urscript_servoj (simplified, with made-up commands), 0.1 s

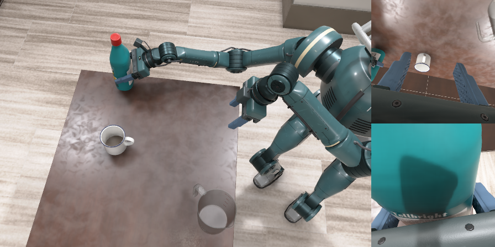R joints 26 43 18 76 -158 50 7, 575 -671 100, 78 -48 -41, -52 -85 0, 82. L joints 111 -14 -65 56 -96 95 -152, 468 -182 326, 30 -30 -90, 71 71 0, 64. Torso joints 348. Camera 911 112 1197, -32 -36 -88, -78 62 3
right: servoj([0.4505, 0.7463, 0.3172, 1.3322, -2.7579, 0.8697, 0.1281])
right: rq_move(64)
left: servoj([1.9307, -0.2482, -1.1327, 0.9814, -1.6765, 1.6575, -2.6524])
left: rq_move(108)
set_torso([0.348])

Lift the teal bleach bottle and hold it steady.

right: servoj([0.4505, 0.7513, 0.3197, 1.3426, -2.7553, 0.8784, 0.1298])
right: rq_move(84)
left: servoj([1.9295, -0.2449, -1.1326, 0.9884, -1.6766, 1.6575, -2.6492])
